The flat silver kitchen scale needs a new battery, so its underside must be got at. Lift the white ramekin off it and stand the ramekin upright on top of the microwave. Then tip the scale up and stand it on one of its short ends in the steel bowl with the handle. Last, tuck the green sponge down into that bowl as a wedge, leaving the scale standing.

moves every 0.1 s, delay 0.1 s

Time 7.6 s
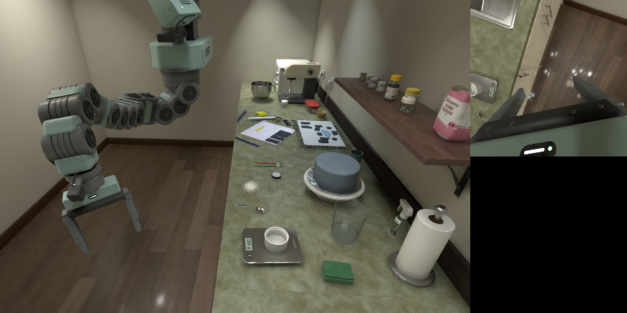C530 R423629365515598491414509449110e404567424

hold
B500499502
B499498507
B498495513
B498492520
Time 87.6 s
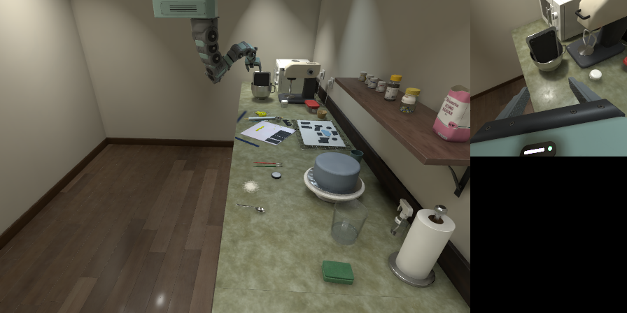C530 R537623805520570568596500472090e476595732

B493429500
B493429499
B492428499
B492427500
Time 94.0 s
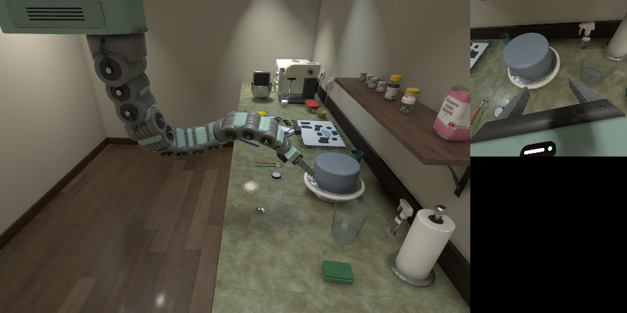C530 R572648472568571518526500403090e476616481

R507514446500512500500
R507513446499512500500
R507513445499512499500
R506515445500511499500
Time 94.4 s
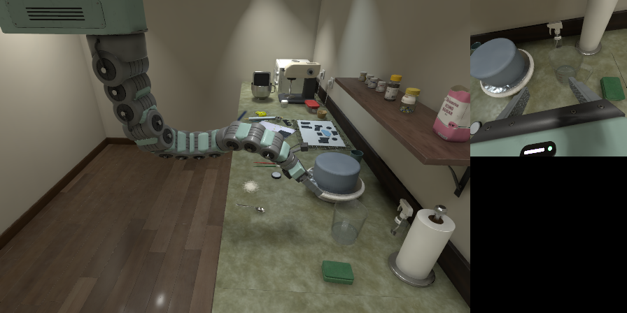C530 R576654449570571506508500400090e479619471

R503519447500510500500e504513472
R501521448499509500500
R498525450500508500500
R496529454500507500500
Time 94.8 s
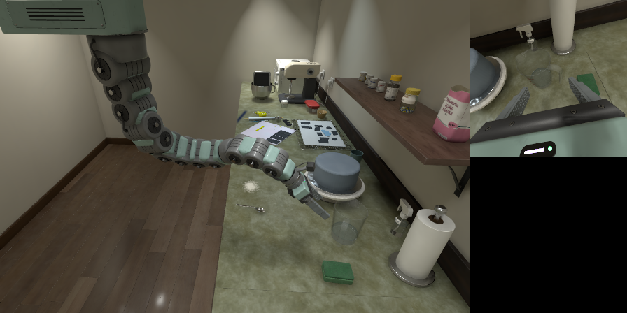C530 R577664424570571495493500400090e481624458

R493532456500506500500
R491533458500504499500
R490534462500503500500
R490531465499503500500
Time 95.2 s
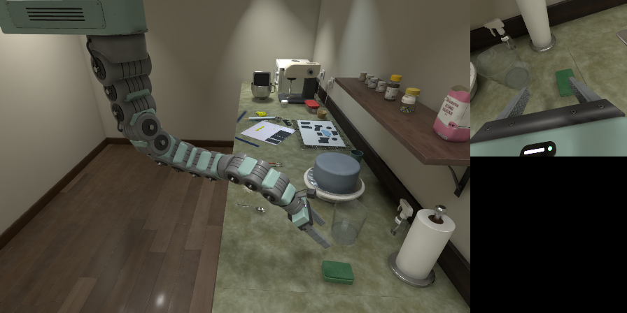C530 R574677408570571491487501401090e479631447

R493524474
R495517483500501499500
R498507490
hold
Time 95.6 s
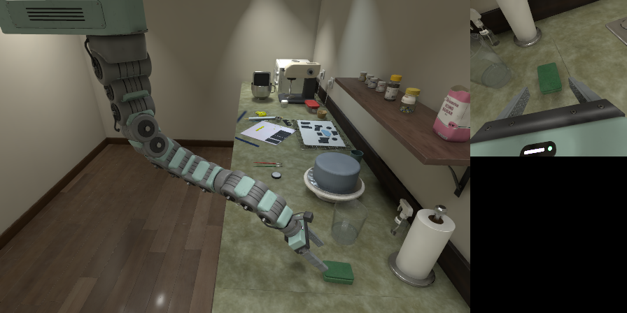C530 R571686397570571489484500401090e476635440

hold
hold
hold
R507507501
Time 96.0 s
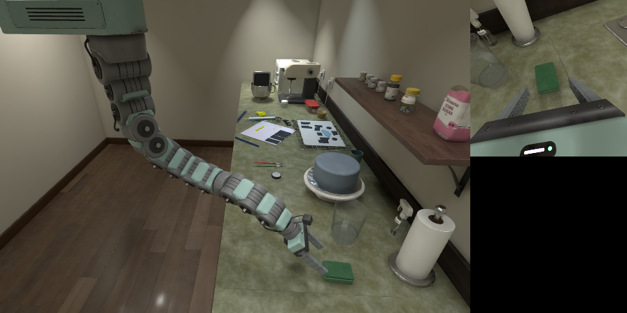C530 R571686397570571489484500401090e476635440

R513515500500499500500
R519521499
R521524498500499500500
R521521498
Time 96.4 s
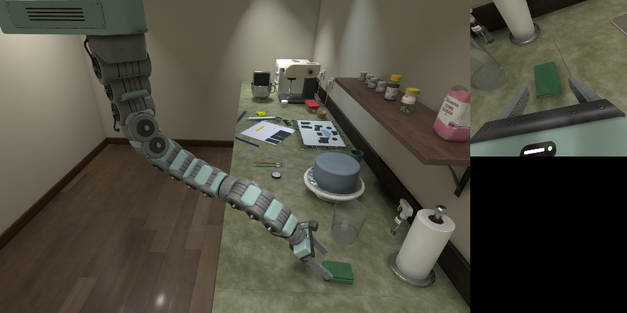C530 R579695397570571490485500401090e481636434

R517518497
R513515498
R510511497
R505506499500500500500
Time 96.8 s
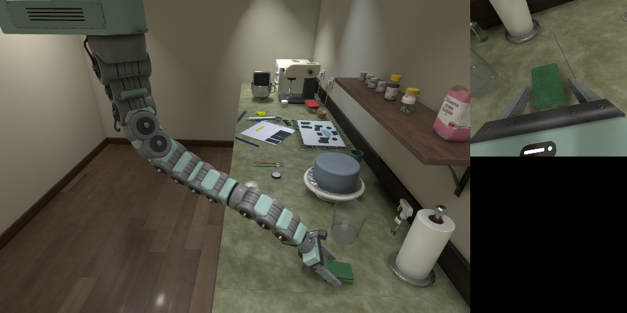C530 R585702396570571490485500401090e485635427

hold
R500499500
hold
R500500500500500500460
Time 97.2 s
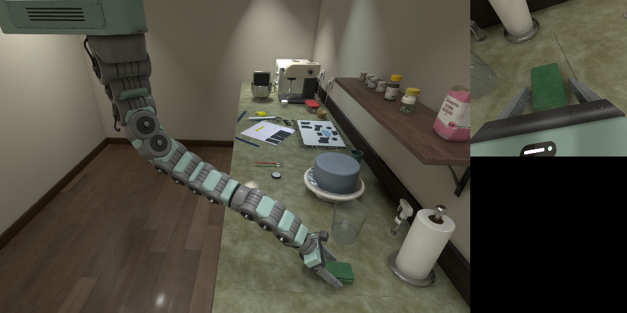C530 R585702396570571490485500401090e485635426

R501500499500500500460
R501500499500500500460
R500499500
R499500501500500500460
R500500500500500500465
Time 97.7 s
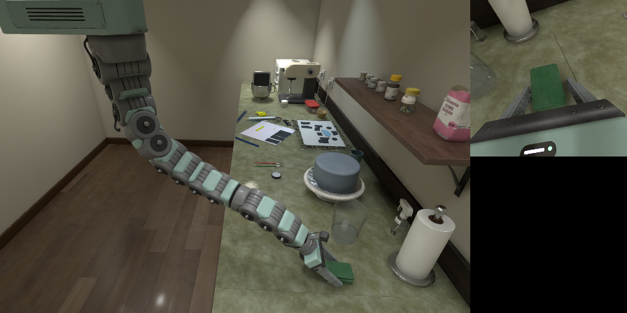C530 R585702396570571490485500401073e485635426

hold
hold
hold
hold
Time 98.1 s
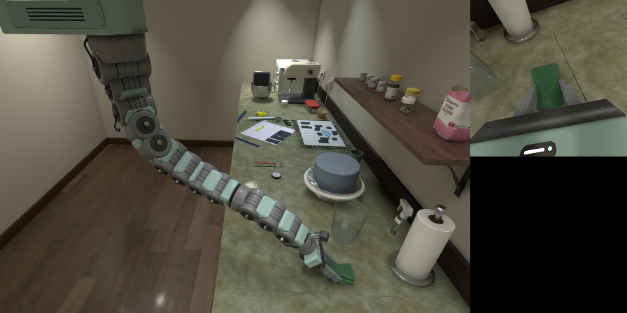C530 R585702396570571490485500401044e485635426

R500499501
R499490501
R498479501
R498465501
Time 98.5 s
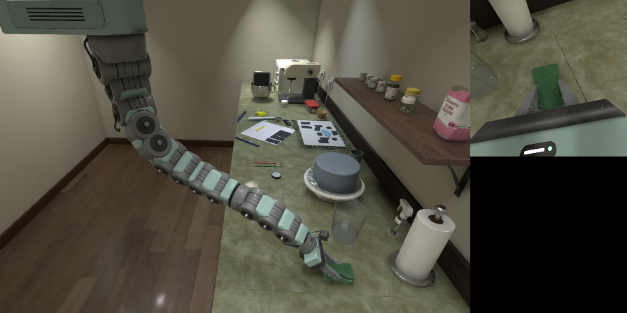C530 R585699396570571490485500401044e485634429

R497455502500499500500
R496450507500498500500
R496449511500497501500
R497450517500495501500
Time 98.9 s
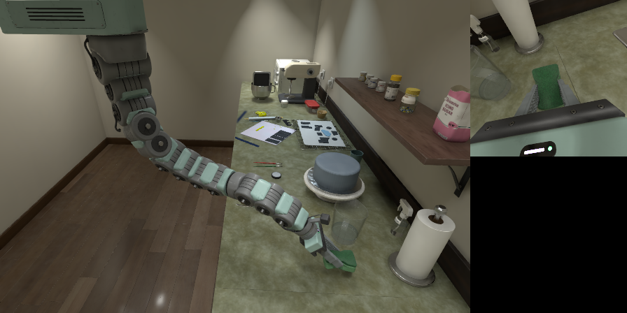C530 R583680398570571491487500401044e485628436

R498451522500493501500
R498454529500491501500
R498457534500489501500
R498461540500487501500e507482511
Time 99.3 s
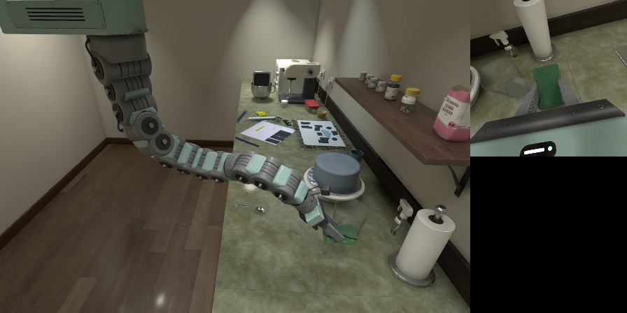C530 R582659408571571498498499400044e488619443

R499463543500486501500
R500467547501485502500
R500471550501483502500
R499472552500482502500
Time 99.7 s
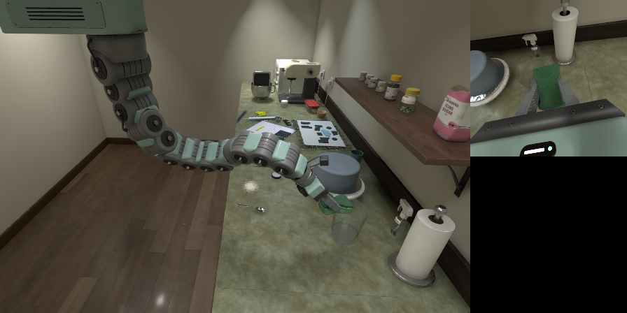C530 R581642429568572514521499402044e491612448

R498473552500483501500
R498473551501483501500
R497474551501483502500
R499474548500483501500
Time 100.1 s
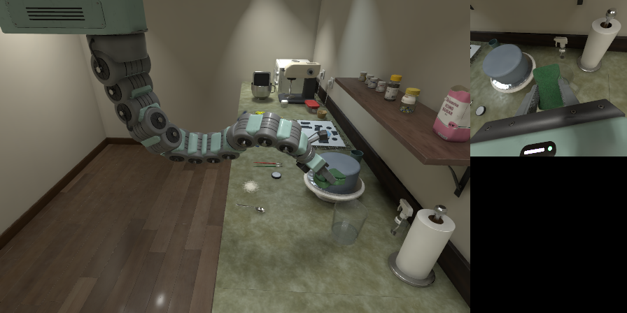C530 R580632447563572528541499409044e495604454

R498477546500484501500
R498482535500488501500
R498487524501492501500e505483508
R499493512501496501500
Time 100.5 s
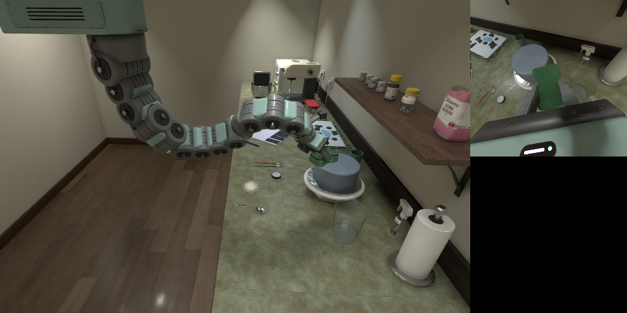C530 R579623464556573539558499418044e498596458

hold
R499500500500499500500
hold
hold
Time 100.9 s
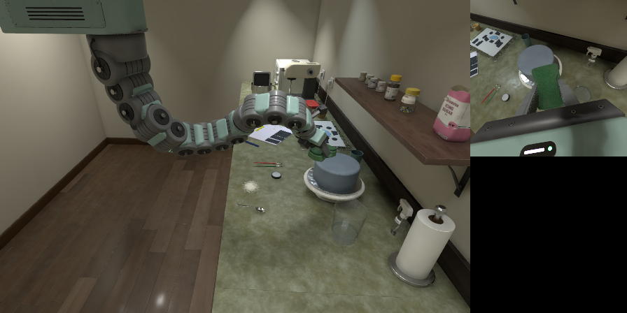C530 R579622466555573541560500420044e498595459

hold
B500503500
B499507500
B498513500
B498519501
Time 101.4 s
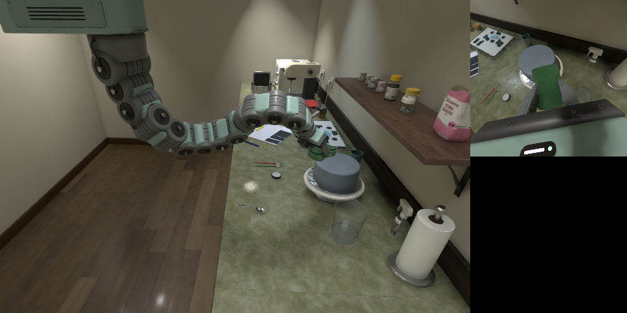C530 R579622468555573541560500420044e498595461

B498525501
B497529501
B496534501
B495539501
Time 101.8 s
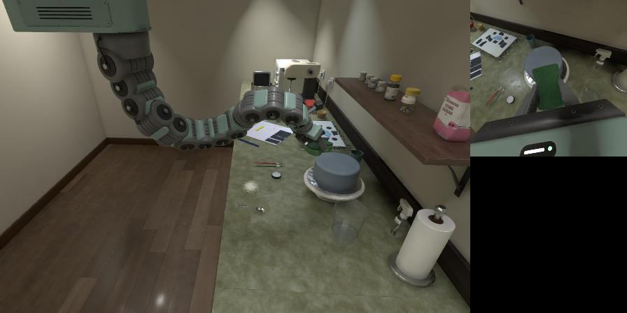C530 R579622482554573541561500420044e498595475

B495543501
B495547501
B495551501
B494555501
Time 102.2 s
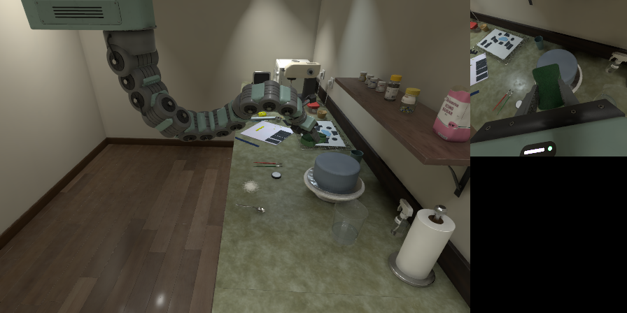C530 R578622501554573541561500421044e497595496

B493559501
B493562502
B493564502
B493566502
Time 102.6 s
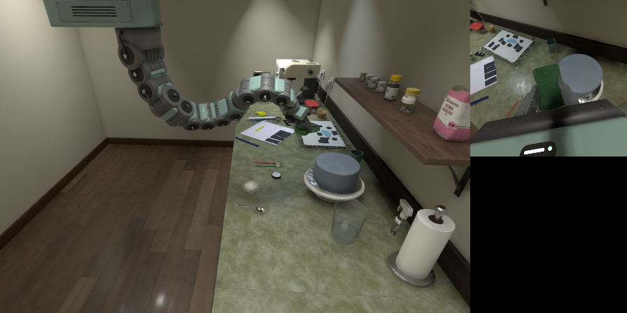C530 R577622529554573542561500421044e496595524

B493568502
B493569502
B492570501
B492571501
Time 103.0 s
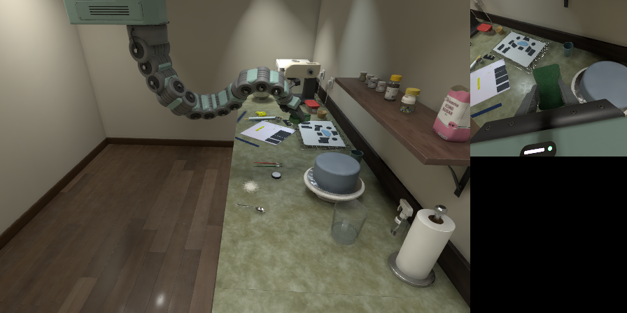C530 R576622561554573542562500421044e495595556

B492572502
B492572502
B492571502
B492570502
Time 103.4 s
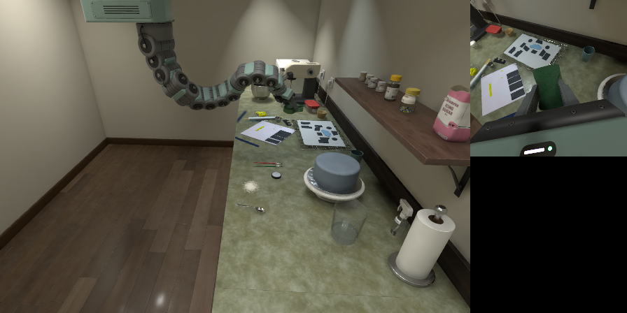C530 R574622594554573542562500422044e493595589

B493568502
B493566501
B493564501
B493562502
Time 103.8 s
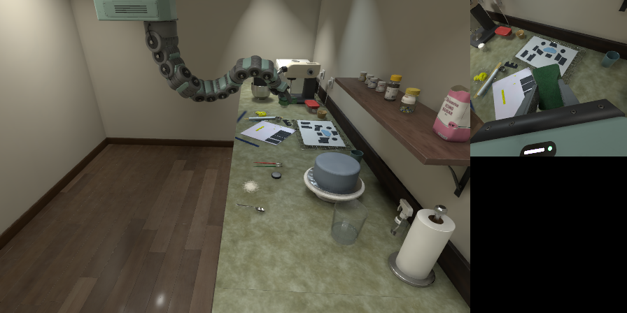C530 R573622626553573542562500422044e492595620

B493559502
B494555501
B495552501
B495548501
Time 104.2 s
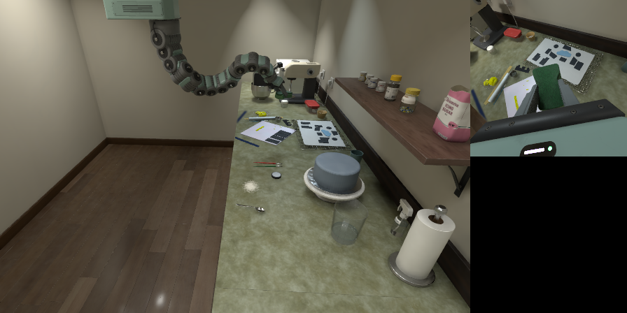C530 R571622656553573543563500422044e490595646

B495544501
B495539501
B496534501
B497529501
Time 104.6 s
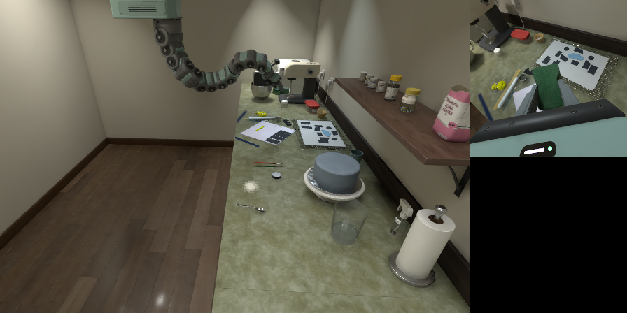C530 R570622673553573543563500422044e489595664

B498525501
B498520501
B498514500
B499508500
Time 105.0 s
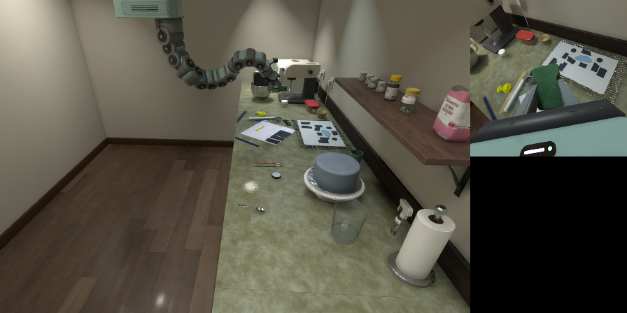C530 R569622684553573543563500423044e488595673

hold
B500503500
B499508500
B498514500
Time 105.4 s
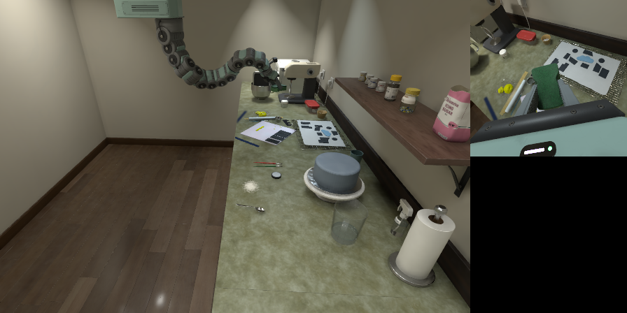C530 R569622686553573543563500423044e488595676

B498519500
B498524500
B498529500
B497534500
